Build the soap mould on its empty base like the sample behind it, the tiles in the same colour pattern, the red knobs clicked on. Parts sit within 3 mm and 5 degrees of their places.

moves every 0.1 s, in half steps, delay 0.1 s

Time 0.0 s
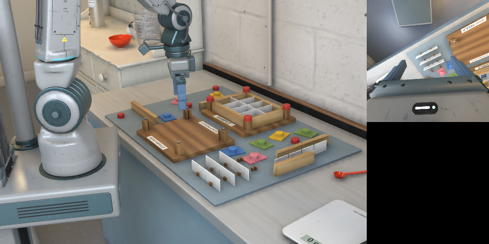C524 R494629564500600500488500599110e437515524

hold
E507501
E525502
E553504
E584507
E615510
E640512
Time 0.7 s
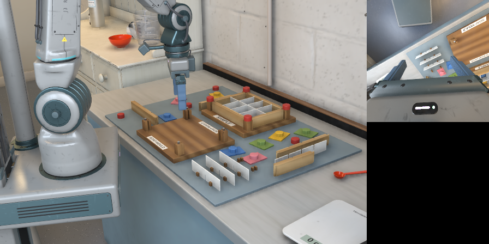C524 R494629564500600500488500599110e437515524

E659514
E670514
E674515
E669514
E656513
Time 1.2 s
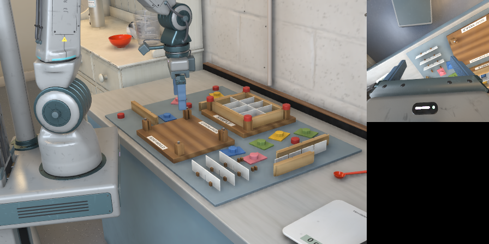C524 R494629564500600500488500599110e437515524

E636511
E609509
E577507
E545504
hold
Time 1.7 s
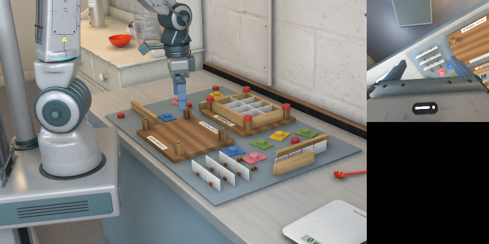C524 R494629564500600500488500599110e437515524

hold
hold
hold
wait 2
B499500501
B493500504
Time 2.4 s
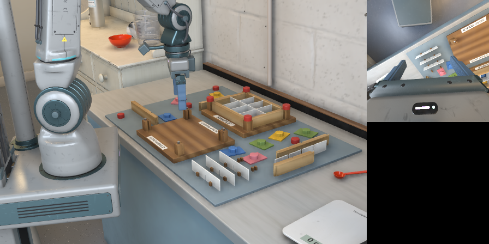C524 R494629564500600500488500599110e437515524

B483500509
B471500515
B460499521
B450499527
B442498531
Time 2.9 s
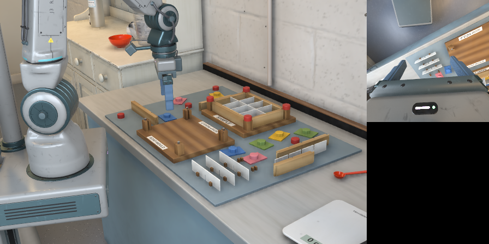C524 R479629566499600500483500599110e422515524

B436498532
B432498535
B429498535
B428497537
R498500501 B428497537
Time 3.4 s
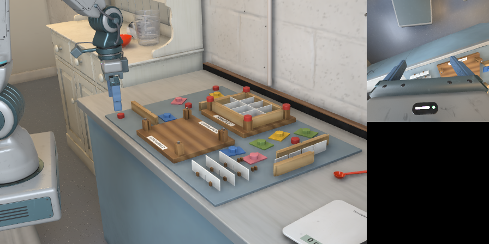C524 R440629568500600500472500596110e387515519

B431498534
B436498530
R502500499 B444498528
B452499526
B461499519
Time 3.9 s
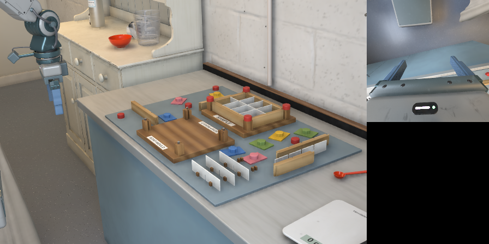C524 R401629566500600500461500592110e356515511

R503500498 B471499513
B482500509
B494500504
B504500508
B513500520
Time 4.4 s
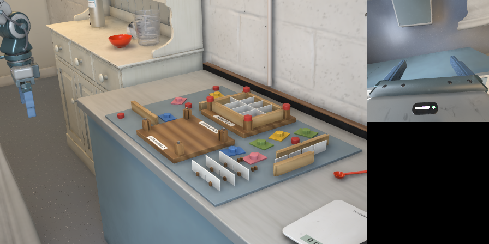C524 R389629563500600500457500590110e349515509

B520500535
R499500503 B528501549
B534502560
B539502569
B543503575
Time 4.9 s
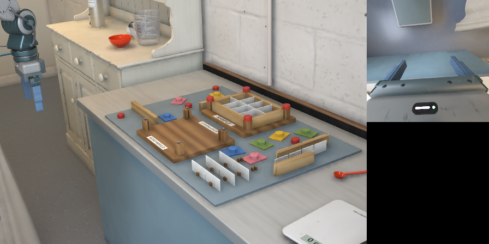C524 R390629578500600500445500583110e358515519

B547503580
B549504585
B550504584
R498500500 B549504584
B547504579
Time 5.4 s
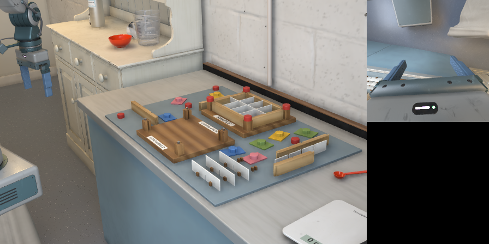C524 R384629606500600500424500565110e370515541

B544504575
B540503566
B534503555
B528502544
R502500498 B520502533
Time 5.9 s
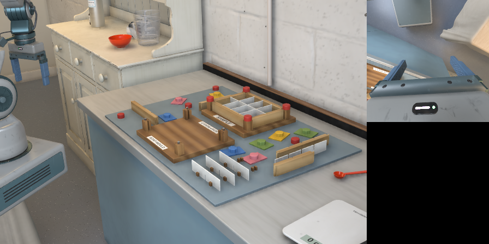C524 R373629627500600499411500545110e375515560

B513501519
hold
B506501493
B512501479
R502500500 B522500463
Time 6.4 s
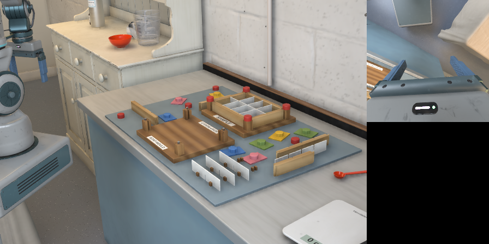C524 R372629632500600500409500541110e377515565

B530499448
R504500501 B537499435
B542498425
R504500502 B547497417
B549496411
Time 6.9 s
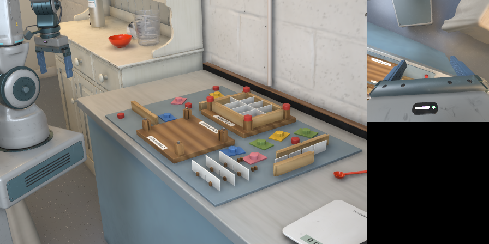C524 R398629645500600500418500557110e392515578

B550496412
B548496415
B546496421
B541496428
B536497439
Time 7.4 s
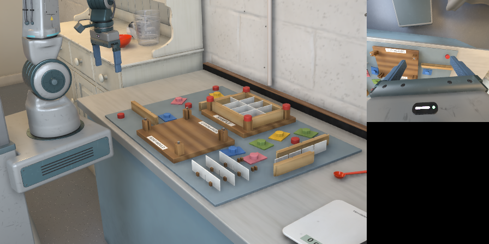C524 R440629653500600500438500578110e415515590

B528498453
B520498468
R496500500 B511499482
hold
hold
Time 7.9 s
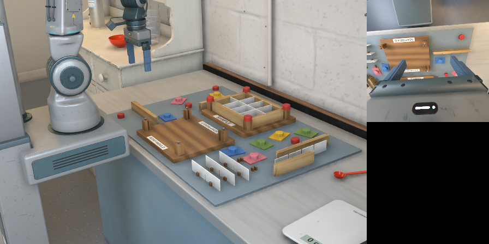C524 R460629652499600500448500586110e424515593

hold
hold
hold
hold
B500500500 E499500
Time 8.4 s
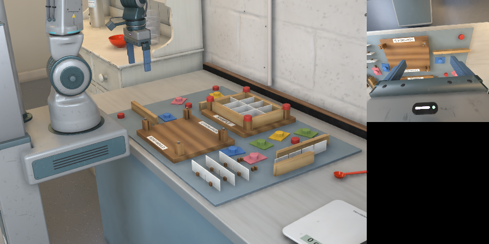C524 R459629652500600500448500585110e424515593

E489500
E471498
E445497
E418495
E392494
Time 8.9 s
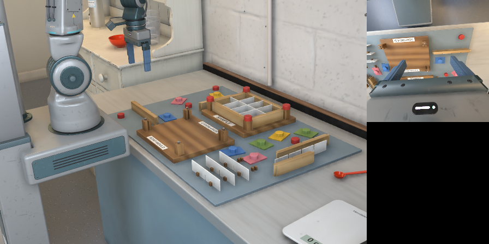C524 R459629652500600500448500585110e424515593

E368492
E348491
E331490
E320490
E313489
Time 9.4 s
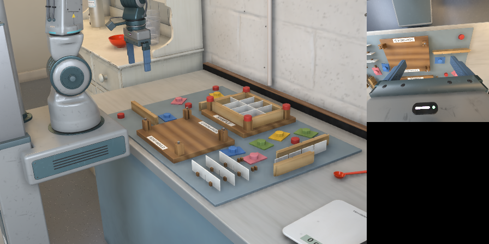C524 R459629652500600500448500585110e424515593

E312489
E315489
E324490
E338491
E356492
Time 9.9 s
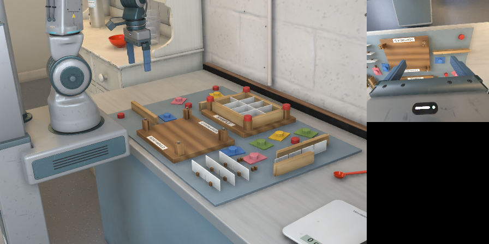C524 R459629652500600500448500585110e424515593

E378493
E404494
E432496
hold
hold
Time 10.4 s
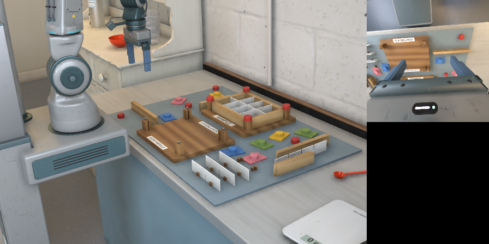C524 R459629652500600500448500585110e424515593

hold
hold
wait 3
R499484502500498500500
R501476504500492500500
R500502517500474500500
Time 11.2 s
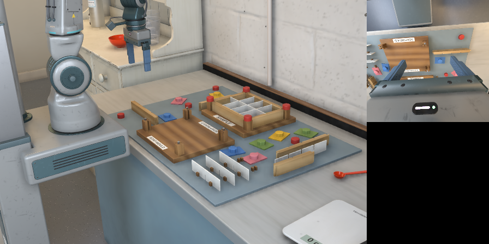C524 R459627653500600500447500585110e422514592

R503542529500452500460
R503570539500440500460
R503576541500436500460
R501576540500434500463
R503578541500432500500
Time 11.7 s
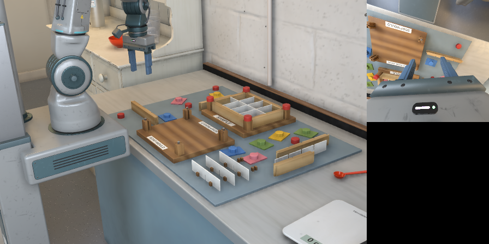C524 R459640660500600499416500554046e441519603

R503578541502434501500
R501578540502434501500
R501576539503434499500
R503576541501434498500
R501574539501438498500
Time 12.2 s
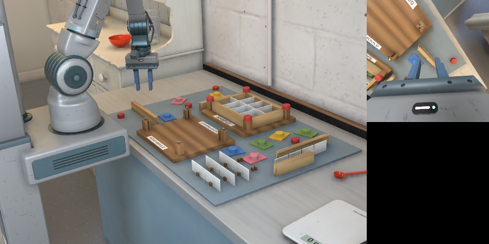C524 R460660671500600500400500498034e459532619

R502570537500442500500
R502558530500450500500
R502546524500458500500
R502532518503470499500
R500522511503482499500
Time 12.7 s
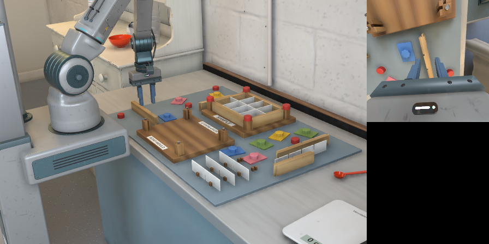C524 R460675679500600499411499454034e467544630

R500510506500492500500
hold
R500500500500500500500
hold
hold
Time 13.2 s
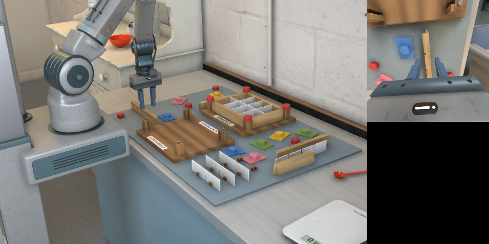C524 R460677680500600500414500449034e468545631

R502520501e509514510
R502542501
R502556501
R500552500
R500534500
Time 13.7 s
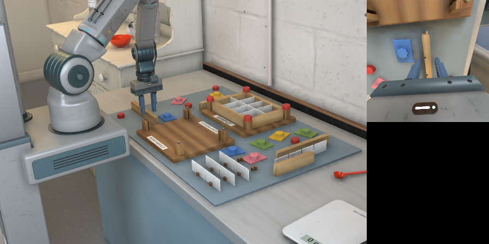C524 R460685680500600500414500450034e470551636

R500516500
hold
hold
hold
R500500500500500500475
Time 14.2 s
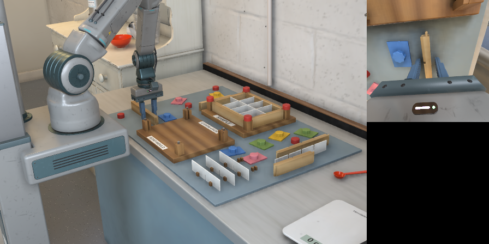C524 R460689680500600500414500450034e469552638

hold
hold
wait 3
R500478500
R501458496
R505438485
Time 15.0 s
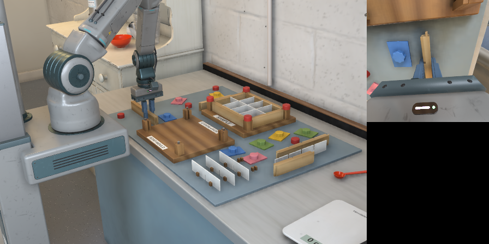C524 R460686680500600500414500449015e469550635

R513436464
R525448428
R535468394
R542482375
R543486371
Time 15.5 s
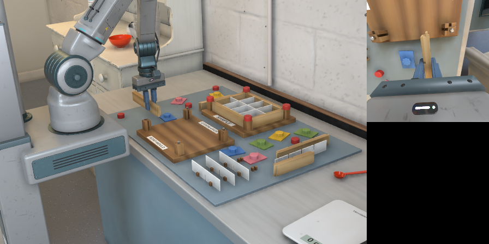C524 R466674664500600500414500449015e469538617

R542486373e502468410
R542486373e498472408
R542484375e494474407
R540486379e491476410
R535490394e494484421
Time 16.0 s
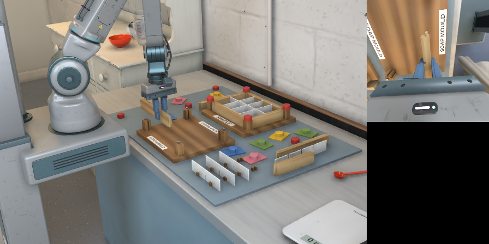C524 R476670632500600500414500449015e468530594

R530496413e496492439
R520506443e501500466
R511512468e508506490
R505512487e508506501
Re504502501
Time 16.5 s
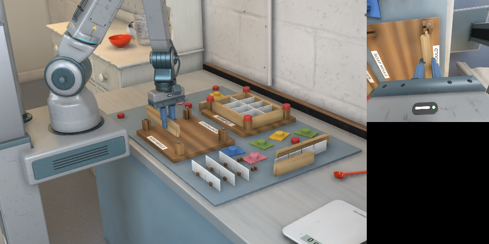C524 R482671615500600500414500449015e468530586

hold
hold
R496506501
R494512500
R494514500
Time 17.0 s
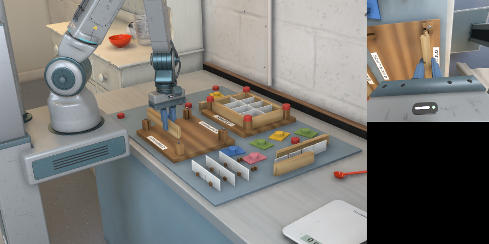C524 R482672615500600500414500450015e469531587

R498510499
R500510500
R500512500
R500516500
R500516500
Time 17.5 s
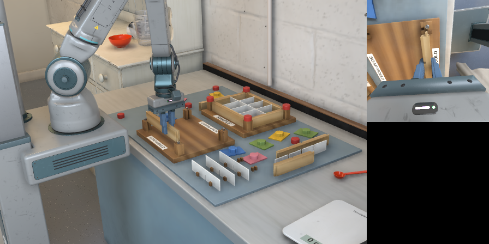C524 R481675615500600500414500449015e471532591

R500510500
hold
hold
R500516500
R499534502
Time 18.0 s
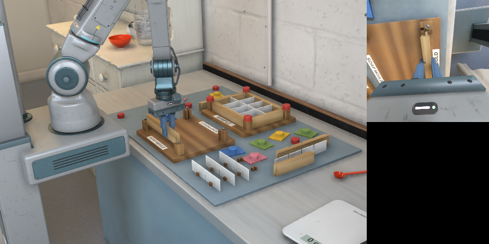C524 R481677615500600500414500449015e472534595

R499542502
R499532502
R500516500
hold
R500504500500500500500
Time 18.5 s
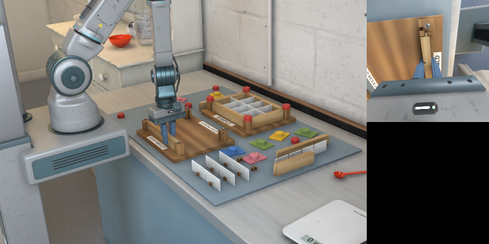C524 R481684615500600500414500449016e472537610

hold
hold
hold
R500502500500500500515
hold
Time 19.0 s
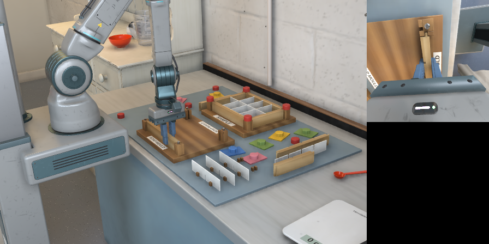C524 R481684615500600500414500449017e471537611

R502500501
hold
hold
hold
hold
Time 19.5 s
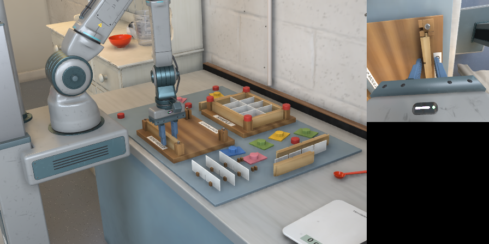C524 R481684615500600500414500449030e472538611

hold
R498486499
R500470500
R503454499
R505438504500504500500
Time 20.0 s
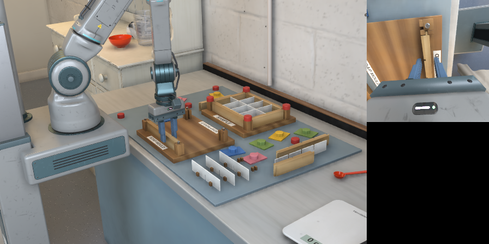C524 R481679615500600500414501450030e472534597

R508434524499512502500
R525446555499530502500
R540468590502546501494
R551486615500556500500
R553496622500562500500
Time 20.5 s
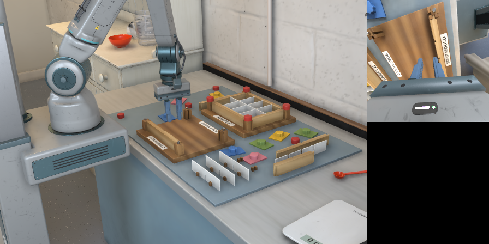C524 R489668631500600500403500476024e470532592

R556498624500564500500e536538566
R556498624502564501500
R556498624503564499500
R556498624501564498500
R556498625501564498500
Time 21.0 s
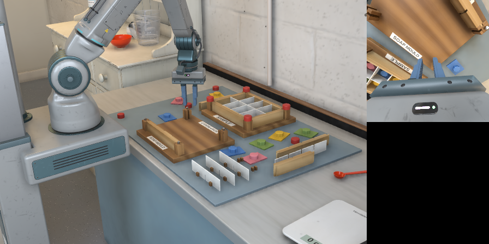C524 R503667662500600500405500532024e478542610

R556498624500564500500
R556498624502564501500
R556498624503562499500
R555500621501562498500
R549510608501556498500
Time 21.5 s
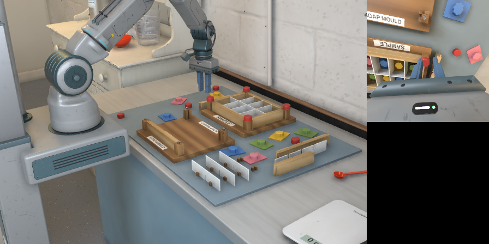C524 R517667693500600499437500577024e480558631

R539532582501542498500
R526548552501526498500
R515546524503512499500
R506532508503504499500
R503514499
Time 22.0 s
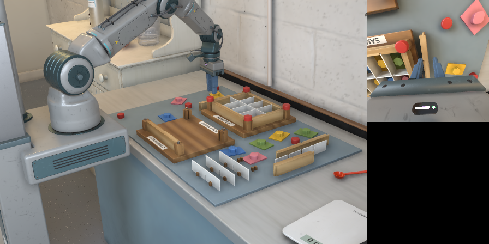C524 R523676705500600500455500589024e481572641

R501504498500500500500
hold
hold
R505520493500498500500
R510542489500496500500
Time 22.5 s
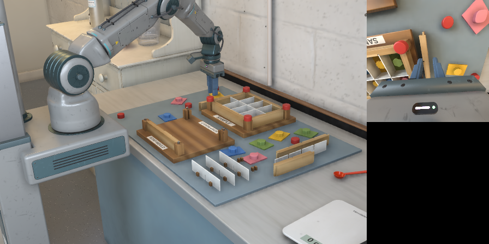C524 R523678705500600500455500589024e482573642

R510558489e519538500
R506554496500498500500
R500538500
R499518502
hold
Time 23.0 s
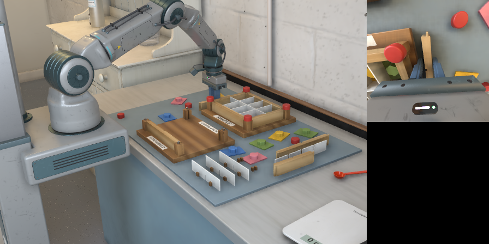C524 R524689704500600500453500588024e485580642

hold
R500500500500500500485
hold
hold
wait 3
R500482500
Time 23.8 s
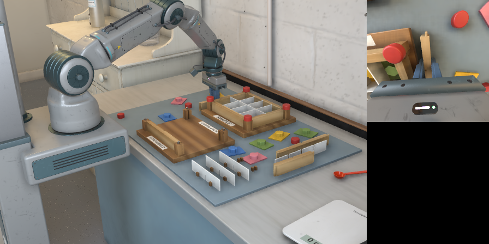C524 R524689703500600500453500588015e485580642

R500462500
R500438500
R498428499
R495422496
R489424490
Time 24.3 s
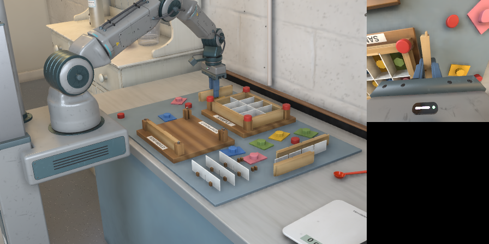C524 R524675703500600500453500588015e482571640

R469440468500498500500
R447460445
R427480425
R417494416499498502500e470422451
R410502411e468428453
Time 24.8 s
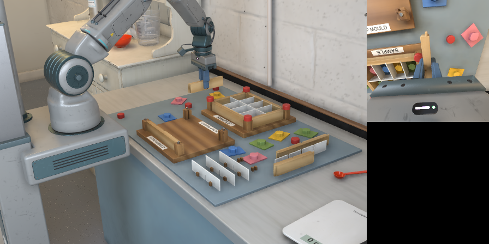C524 R510665690500600500452500588015e475551630

R410504411497498501500e464434458
R410502411498498499500
R410502413500496500500
R413502415
R420506419
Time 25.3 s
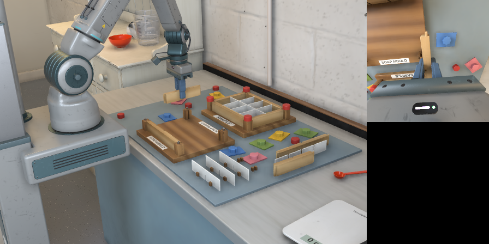C524 R488666668501600501450500587015e465536620

R435516433
R450526451497498501500
R471530473
R487528489
R497518497
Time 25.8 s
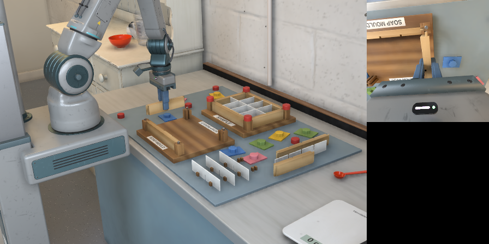C524 R476672657500600499449500586015e461534621

hold
hold
hold
R506504500
R509508499
R507508498
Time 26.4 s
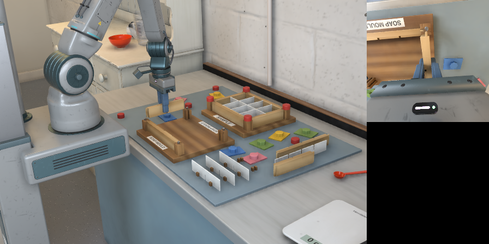C524 R477673657500600499449500586015e462535622

R503506499
R500508500
R500512500
R500516500
R500516500
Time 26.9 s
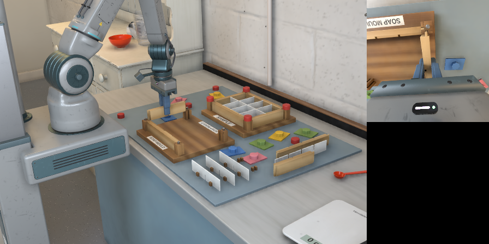C524 R478676657500600499449500586015e463537623

R500512500
hold
hold
hold
R500516500
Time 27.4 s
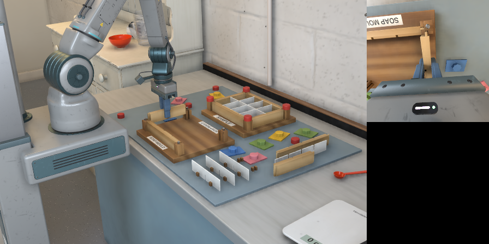C524 R478678657500600499449500586015e463538625

R500532500
R500540500
R500532500
R500518500
hold
